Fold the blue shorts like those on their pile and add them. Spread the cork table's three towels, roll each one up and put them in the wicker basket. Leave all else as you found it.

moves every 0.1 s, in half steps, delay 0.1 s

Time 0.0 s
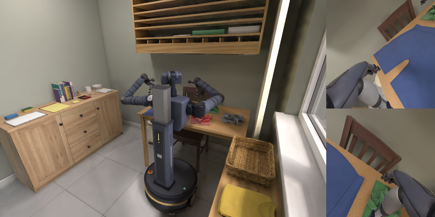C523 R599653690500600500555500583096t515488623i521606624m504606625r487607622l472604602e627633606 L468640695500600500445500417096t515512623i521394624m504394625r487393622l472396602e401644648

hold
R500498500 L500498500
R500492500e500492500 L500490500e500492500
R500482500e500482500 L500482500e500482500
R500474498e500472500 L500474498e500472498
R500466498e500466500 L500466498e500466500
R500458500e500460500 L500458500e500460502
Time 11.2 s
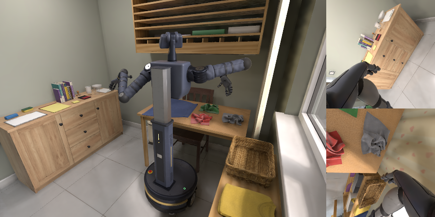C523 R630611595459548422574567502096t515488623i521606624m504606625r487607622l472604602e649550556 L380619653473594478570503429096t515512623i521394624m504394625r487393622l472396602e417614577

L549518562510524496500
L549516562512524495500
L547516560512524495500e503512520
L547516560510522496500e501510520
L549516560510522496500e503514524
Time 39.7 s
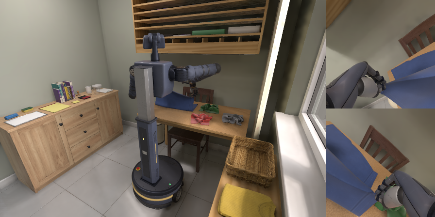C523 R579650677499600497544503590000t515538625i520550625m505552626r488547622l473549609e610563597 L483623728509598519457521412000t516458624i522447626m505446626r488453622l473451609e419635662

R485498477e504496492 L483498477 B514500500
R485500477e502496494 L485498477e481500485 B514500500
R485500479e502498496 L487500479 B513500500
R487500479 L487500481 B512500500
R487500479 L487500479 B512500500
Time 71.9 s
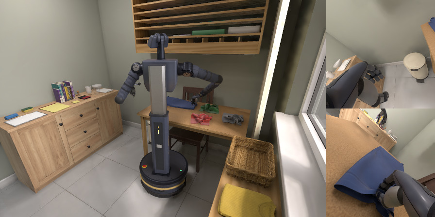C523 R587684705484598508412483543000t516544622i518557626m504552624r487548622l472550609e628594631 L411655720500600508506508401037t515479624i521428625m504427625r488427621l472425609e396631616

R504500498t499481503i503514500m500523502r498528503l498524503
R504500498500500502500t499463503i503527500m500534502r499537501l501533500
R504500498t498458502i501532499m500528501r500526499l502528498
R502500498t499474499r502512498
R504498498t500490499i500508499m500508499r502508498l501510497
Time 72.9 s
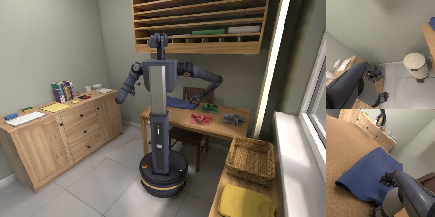C523 R589684704483598509412481543073t515503624i521590626m504590625r488591622l472593608e628595630 L411655720500600508506508401037t515479624i521428625m504427625r488427621l472425609e396631616

R504498498
R504498498
R502498498500500502500
R504500498
R504500498
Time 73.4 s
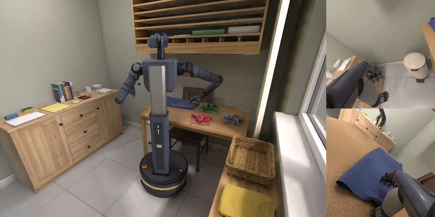C523 R590683704482598509412480543073t515503624i521590626m504590625r488591622l473592608e628594629 L411655720500600508506508401037t515479624i521428625m504427625r488427621l472425609e396631616

R504500498
hold
R502500498
R502498498500500502500
hold
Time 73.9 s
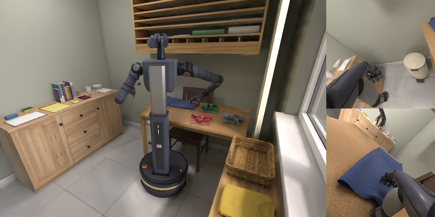C523 R591683703482598509412480543073t515503624i521590626m504590625r488591622l473592608e628594629 L411655720500600508506508401037t515479624i521428625m504427625r488427621l472425609e396631616

hold
hold
R498506502500500496500
R494510502498500492500
R492512502496500490500
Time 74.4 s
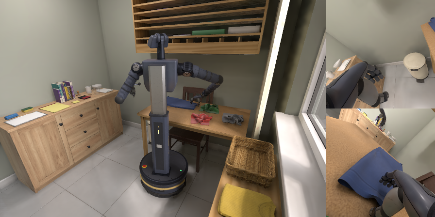C523 R591684703483598509412481543073t515503624i521590626m504591625r488591622l473592608e628594629 L411655720500600508506508401037t515479624i521428625m504427625r488427621l472425609e396631616

R494512502496500490500
R494512500496500490500
R494510500496500490500
R496506500
Rt500501500
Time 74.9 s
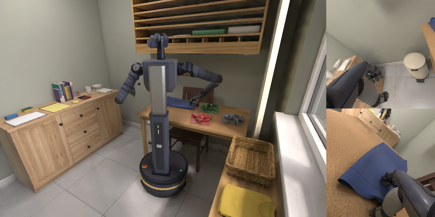C523 R589687704492600504411491544073t515502624i521590626m504591625r488591622l473592608e628594632 L411655720500600508506508401037t515479624i521428625m504427625r488427621l472425609e396631616

Rt500502500
hold
Rt500505500i500497500m500496500r500496500l500497501
Rt500513500i500489500m500488500r500488500l500489501
Rt500513500i500489500m500488500r500488500l500488501
Rt500513500i500489500m500488500r500488500l500489500
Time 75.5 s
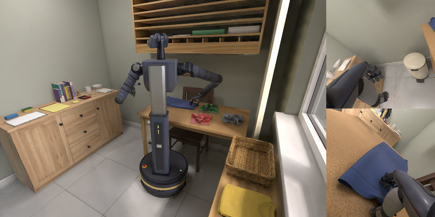C523 R589687703492600504411491544061t515507624i521583626m504583625r488583622l473584610e628594632 L411655720500600508506508401037t515479624i521428625m504427625r488427621l472425609e396631616

Rt500511500i500488500m500489500r500489500l500490500
Rt500510500i500494500m500495500r500495500l500496500
Rt500508500i500494500m500495500r500496500l500497500
Rt501505499i500494499m500497499r500494500l500494500
Rt501516496i500487497m500493498r500493500l500492500
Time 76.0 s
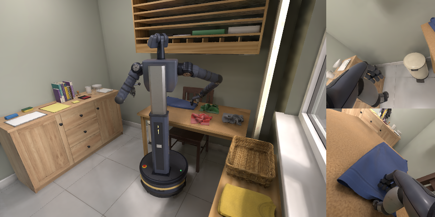C523 R589687704492600504411491544035t515522624i521572626m504572625r488571622l473573610e628594632 L411655720500600508506508401037t515479624i521428625m504427625r488427621l472425609e396631616

Rt502526492i499482495m500490497r500494500l500493500
Rt502520494i499486496r500496500
R498502500t501507499i500493499m500494500r500495500l500496500
R496502502t500497502i500497500m500497501r500495500l500496500
R494502502500500502500t499495502i500498500r500495500l500495500
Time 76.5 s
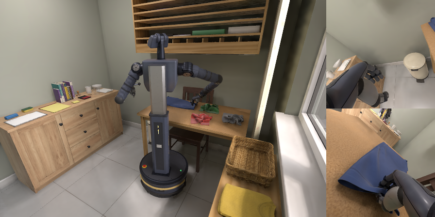C523 R589687704492600504411491544006t516540620i521559623m504562623r488562622l472564610e628594632 L411655720500600508506508401037t515479624i521428625m504427625r488427621l472425609e396631616

R494504502t499495502i500498501r500496500l500495500
R494504504500500502500t499496501i500500501m500500501r500497500
R492502504500500502500t500497501r500497500
R492502502502500502500t500498501m500500502l500498500
R492502502502500504500t500498501i500502501
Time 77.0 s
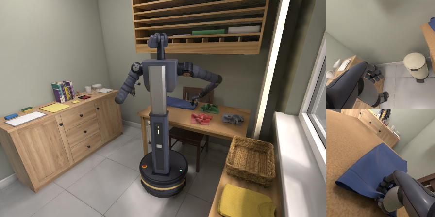C523 R588687704490599505411489544011t515532623i521556624m504559624r488556622l472558610e627595633 L411655720500600508506508401037t515479624i521428625m504427625r488427621l472425609e396631616

R494502502r500499500
R492504504500500502500r500499500
R492504504500500502500l500499500
R492502502502500504500r500499500
R492504502502500506500
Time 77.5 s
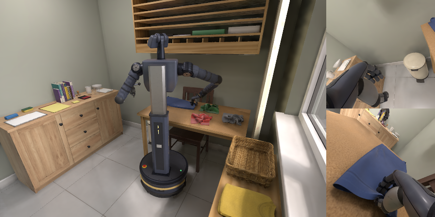C523 R586687705488599506411486544014t515529624i521557624m504558624r488554622l472556610e627596633 L411655720500600508506508401037t515479624i521428625m504427625r488427621l472425609e396631616

R492504504t500501500
R492504504502498504500
R490504504502498506500
hold
hold
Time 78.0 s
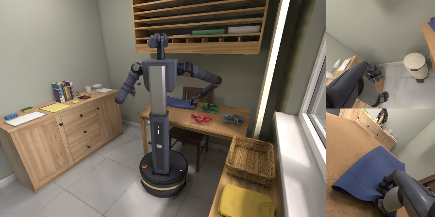C523 R585686706484598508412482543016t515528624i521558625m504559625r488554622l472556610e627597632 L411655720500600509506509401037t515479624i521428625m504427625r488427621l472425609e396631616

hold
R496506500502500504500
R498506500504500506500t500508498i500497499m500499499
R500506500504500508500t501519495i500492498m500496499e498506498
R500506500502500508500t503528490i500487495m500493497
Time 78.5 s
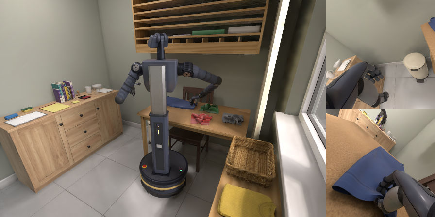C523 R585687706482598509412480543012t515530624i521557624m504559625r488554622l472556610e626598632 L411655720500600508506509401037t515479624i521428625m504427625r488427621l472425609e396631616

R498504500502500508500t503527489i499487495m500493497
R500502500504500506500t502524490i499487495m500493498r500498500l500498500
R500502500502500504500t502523490i499486495m501494498
Rt502523490i500485494m501494498r500497500l500497500
Rt502524489i499483494m501493498r500497500l500497500
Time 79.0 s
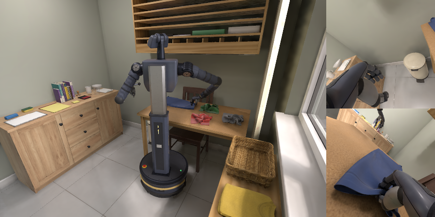C523 R585687705477597512413474543001t516539622i521555625m504554624r488552622l472554610e626599631 L411655720500600509506509401037t515479624i521428625m504427625r488427621l472425609e396631616

hold
R498504500t502525488i498483493m500492497r500498499
Rt502527488i499482493m500492497r500498499l501498500
Rr500498500
Rr500498500
Rt502528487i498481492m500492496l500499499
R498504500
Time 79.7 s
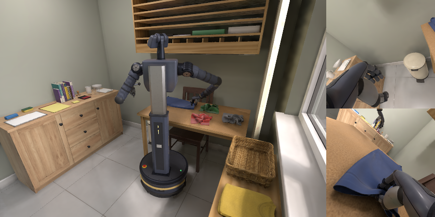C523 R585686706477597512413474543000t517538623i522553626m504552625r488548622l473550610e626599631 L411655720500600508506508401037t515479624i521428625m504427625r488427621l472425609e396631616

R498494502500500498500t503529487
R496484504m502492497
R494480504498500498500
R494476502498500496500t504529486i502480491m501491496
R496474502
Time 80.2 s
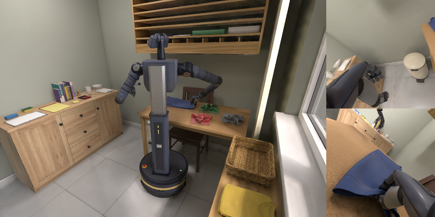C523 R584684706478597511413476543000t515538624i517554626m504552625r488548622l472549609e627597631 L411655720500600508506508401037t515479624i521428625m504427625r488427621l472425609e396631616

R494476502498500498500
R494478502498500496500
R496480502t502530486i498479491
hold
hold
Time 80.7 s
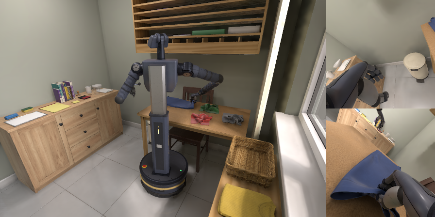C523 R583678706481598510412479543000t517539624i521554626m503550625r488548622l472549609e629593630 L411655720500600508506508401037t515479624i521428625m504427625r488427621l472425609e396631616

Rm502492496
hold
hold
hold
Rm500491496
R500498500
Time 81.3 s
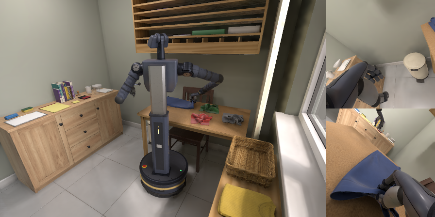C523 R583677706481598509412479543000t517539624i521554626m505550625r488548622l472549609e629592630 L411655720500600508506508401037t515479624i521428625m504427625r488427621l472425609e396631616

R496482502
R492458506498500498500t502531485
R485442511498500496500e510464503
R477438511498500496500i498478490e508466508
R469440516e506470508
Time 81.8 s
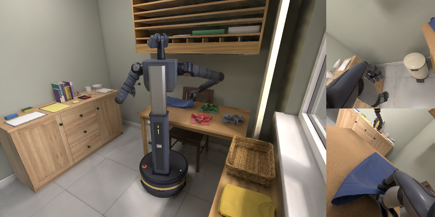C523 R581668708483598509412481543000t517538624i521554626m503550625r488548622l472549609e630588630 L411655720500600508506508401037t515479624i521428625m504427625r488427621l472425609e396631616

R465444518498500498500
R461446520498500496500
R457450520
R453452522500500498500
R449456525498500496500
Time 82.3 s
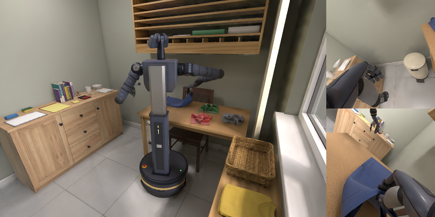C523 R570654713485599507412484544000t517538624i521553626m503549625r488548622l472549609e631582634 L411655720500600508506508401037t515479624i521428625m504427625r488427621l472425609e396631616

R445460527498500496500
R441466529498500494500
R439470529498500494500e481480555
R437472531498500492500
R435478531496500492500
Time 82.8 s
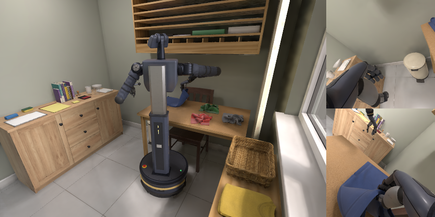C523 R555644721490599505411489544000t517538624i521553626m503549625r488547622l472549609e627578646 L411655720500600508506508401037t515479624i521428625m504427625r488427621l472425609e396631616

R433484531496500492500
R432488533496500492500
R432492533498500492500e451486569
R432498533498500492500e447484567
R432504533498500492500
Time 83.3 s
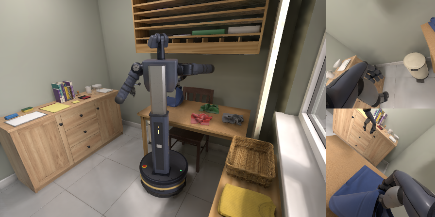C523 R537641729498600501410498544000t517538624i521553626m503549625r488547622l472549609e617574665 L411655720500600508506508401037t515479624i521428625m504427625r488427621l472425609e396631616

R433508531498500492500
R433514531496500492500
R435520531496500490500
R437524531496500490500
R439528529497500490500
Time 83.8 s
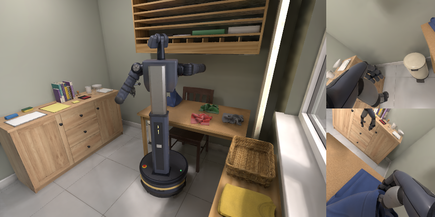C523 R519645738506600496410507544000t517538624i521553626m503549625r488547622l472549609e599575680 L411655720500600508506508401037t515479624i521428625m504427625r488427621l472425609e396631617

R441532527497500490500e424508538
R443536527498500492500e424512532
R447540527498500492500
R451546522496500490500
R455548520496500490500
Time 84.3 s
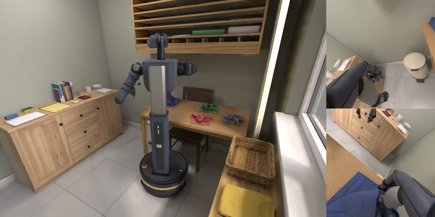C523 R504655746515599492411517543000t517538624i521553626m503549625r488547622l472549609e578579690 L411655720500600508506508401037t515479624i521428625m504427625r488427621l472425609e396631616

R459552520497500490500
R463554518497500490500
R469556516498500492500e420554494
R473558515498500492500e417560482
R484544509498500492500e435542483
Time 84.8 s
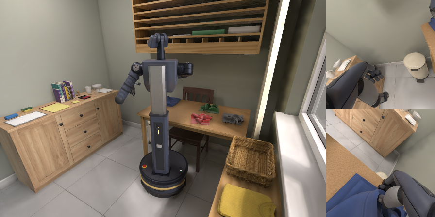C523 R495670750523597488413526542000t517538624i521553626m503549625r488547622l472549609e556590691 L411655720500600508506508401037t515479624i521428625m504427625r488427621l472425609e396631616

R494518502500500496500e474514493
hold
hold
hold
hold
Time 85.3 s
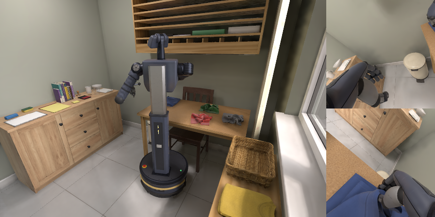C523 R493674751525596487414528542000t517538624i521553626m503549625r488547622l472549609e548595689 L411655720500600508506508401037t515479624i521428625m504427625r488427621l472425609e396631616

R498500500
hold
R498506500
R498516500
R496520500
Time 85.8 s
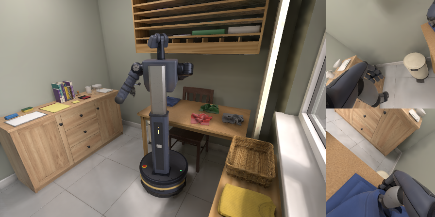C523 R493675751525596487414528542000t517538624i521553626m503549625r488547622l472549609e547595689 L411655720500600508506508401037t515479624i521428625m504427625r488427621l472425609e396631617

R496520502
R494520502
R496522502502500502500
R496520504
R498516502
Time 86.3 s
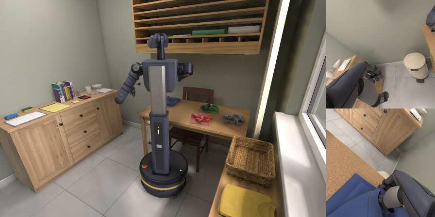C523 R492681752525596488414527542000t517538624i521553626m503549625r488547622l472549609e540598687 L411655720500600508506508401037t515479624i521428625m504427625r488427621l472425609e396631617

R498510500
hold
hold
hold
Rt502529487i499481492m501494496r499501500l499501501
R500500500t500511495i500497498m501507500r498512502l496510503
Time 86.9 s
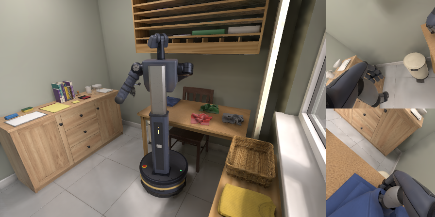C523 R491682752525596488414527542000t517538624i520553626m503549625r488547622l472549609e537599686 L411655720500600508506508401037t515479624i521428625m504427625r488427621l472425609e396631616

Rt498486500i501520501m500525501r498528502l497524502
Rt498472501i501529500m500528501r500530501l501531500
Rt499468501i500524499m501522500r501519499l503524498
Rt500480500i500514498m501513499r502508498
Rt500490499i500504499r501506498l502505499
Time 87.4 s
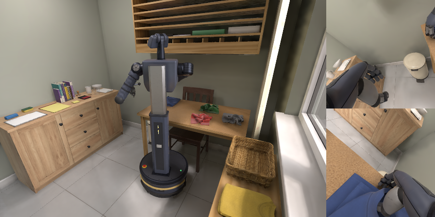C523 R491683752525596488414527542052t515512625i521580626m504579626r487579623l471582610e536599686 L411655720500600508506508401037t515479624i521428625m504427625r488427621l472425609e396631616

Rt500495499l501502499
Rt500497499r500503500
Rt500499499
Rr500499500
Rt500507501i500498500m500499500r500494500l500495500
Rt501512501i500496500m500498500
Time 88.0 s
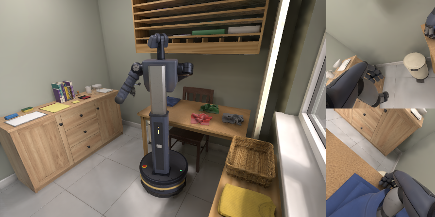C523 R491683752525596488414527542062t515507623i521583626m504583625r487583622l473585609e536599686 L411655720500600508506508401037t515479624i521428625m504427625r488427621l472425609e396631616

R502498500502500504500t501515500i500494500m500497500
R504498498504500508500t500509500m500496500r500497500l500497500
R506498498504500510500i500496500m500495500r500495500l500495500
R504498498503500510500i500496500m500495500r500494500l500494500
R502498500502500508500m500496500r500494500l500494500
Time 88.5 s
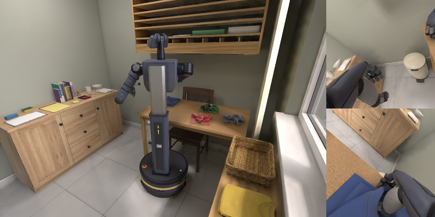C523 R491682752520597490412522543041t515521624i521577626m504579625r487576622l472578609e544600687 L411655720500600508506508401037t515479624i521428625m504427625r488427621l472425609e396631617

R500496498504500508500m500497500r500495500l500495500
R502496498504500508500i500498500m500497500l500496500
R504498498504500508500r500498500
R504498498504500510500r500498500l500498500
R504498498504500510500i500499500m500499500r500498500l500498500
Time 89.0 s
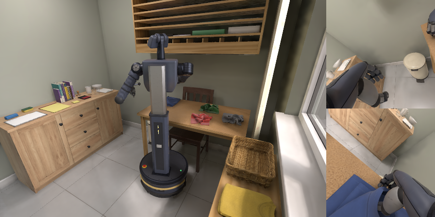C523 R492681752513599494411514543036t515521624i521572626m504573625r488569622l472571609e551602687 L411655720500600508506508401037t515479624i521428625m504427625r488427621l472425609e396631616

R502498498502500508500m500499500
R502498500502500508500r500499500
R502498500504500508500i500499500m500499500r500499500l500499500
R504498500504500508500
R504498498504500510500
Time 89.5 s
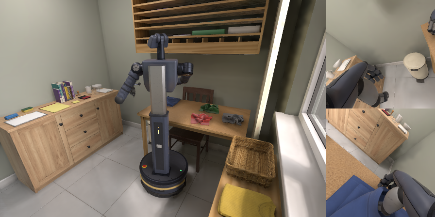C523 R492681752505600498410506544035t515522624i521571626m504572625r488567622l472569609e557604686 L411655720500600508506508401037t515479624i521428625m504427625r488427621l472425609e396631617

R504498498504500508500r500499500
Rt500501500
Rl500499500
Rm500499500
hold
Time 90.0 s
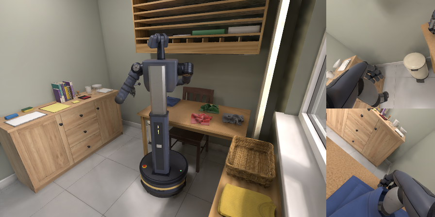C523 R492680752500600500410500544034t515522624i521571626m504571625r488565622l472568609e561605684 L411655720500600508506508401037t515479624i521428625m504427625r488427621l472425609e396631617

R500500500500500502500i500499500
R500498498502500508500
R500496498507500514500r500499500
R500494498507500516500
R500494498507500516500l500499500
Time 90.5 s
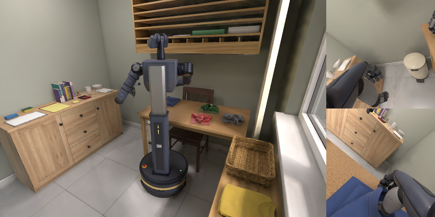C523 R492680751495600503410494544033t515523624i521570626m504570625r488565622l472567609e563607683 L411655720500600508506508401037t515479624i521428625m504427625r488427621l472425609e396631617

R498494500507500514500
R498496500507500514500e515512489
R498496500507500516500
R498496496507500514500
R495496486506500510500
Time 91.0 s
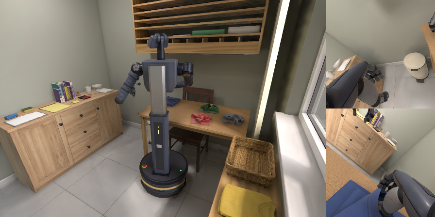C523 R491679752481598509412479543033t515523624i521570626m504570625r488565622l472566609e568611680 L411655720500600508506508401037t515479624i521428625m504427625r488427621l472425609e396631617

R491496478504500508500
R489498473502500506500
R489498473502500506500
R489496475502500506500
R491498476
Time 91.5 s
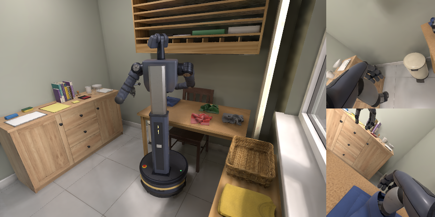C523 R488678746474596513414471542033t515523624i521570626m504570625r488565622l472566609e573614676 L411655720500600508506508401037t515479624i521428625m504427625r488427621l472425609e396631617

R489500477500500502500m500499500
R489500479
R489500479e508494502
R489500481t501501500e506492502
R487500481t501499500i500502500m500502500r500506500l500506500e504496500
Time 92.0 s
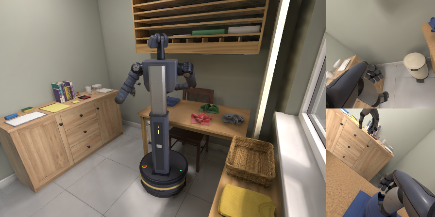C523 R485677740473595514415469542032t514523624i521570626m504569625r488565622l472566609e576614675 L411655720500600508506508401037t515479624i521428625m504427625r488427621l472425609e396631617

R487502481t501490500i500511500m500511500r500514500l500515500e504498500
R489500479t501484500i500513500m500513500l499518500e504498500
R489500479t501484500r500511500l501512500e504498500
R487502479t501489499r500507500e504502496
R489504477l501501500e502504496
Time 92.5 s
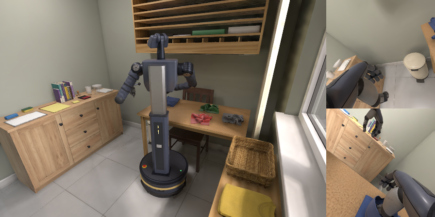C523 R482677735472595514415469542057t515510624i521582626m504582625r488579622l472584609e577614675 L411655720500600508506508401037t515479624i521428625m504427625r488427621l472425609e396631616

R489502477t501497500e504506494
R487502477t501500500e502510492
R487502477t501501501e499512490
R487500477t501503501e499512488
R489496481t501503501
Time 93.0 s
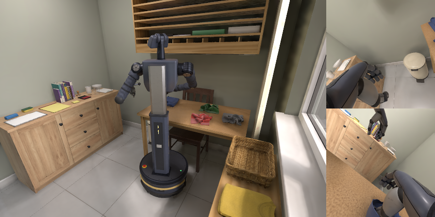C523 R478678729473595514415469542063t515505624i521583626m504583625r488583622l473585609e577616673 L411655720500600508506508401037t515479624i521428625m504427625r488427621l472425609e396631616

R491492482t501504500
R493490484t501504500
R497484488
R506472498500500498500t500502500
R514460505498500496500t500502500
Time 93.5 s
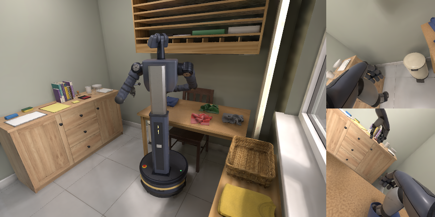C523 R476676724473595514415469542058t515510625i521583626m504583625r488583622l473585609e578618671 L411655720500600508506508401037t515479624i521428625m504427625r488427621l472425609e396631616

R518454509498500496500t500501500
R518454509498500496500
R516456507498500496500
R514462507498500496500t500499500
R508480504
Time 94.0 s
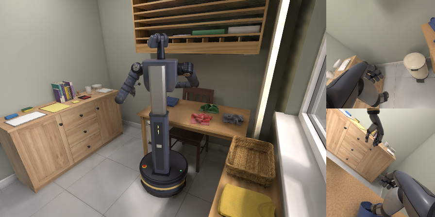C523 R481664726476596512414473542057t515511625i521583626m504583625r488583622l473585609e583613673 L411655720500600508506508401037t515479624i521428625m504427625r488427621l472425609e396631616

hold
R500500500
hold
hold
hold
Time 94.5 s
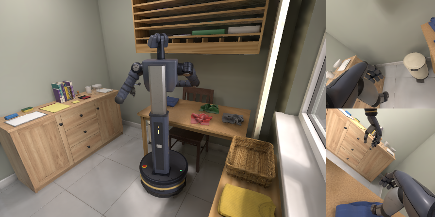C523 R482662727477597511413474543057t515511625i521583626m504583625r488583622l473585609e584611674 L411655720500600508506508401037t515479624i521428625m504427625r488427621l472425609e396631616

hold
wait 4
R529496487498502498500 L508502508502514500500t500509500i500491500m500491500r500491500l501493500
R559490471498504496500 L517502515504526500500t500510500i500489500m500490500r500489500l500489500
R572488464498504496500 L519502517504532500500l500491500
R572490464498502496500 L519502517504532498500
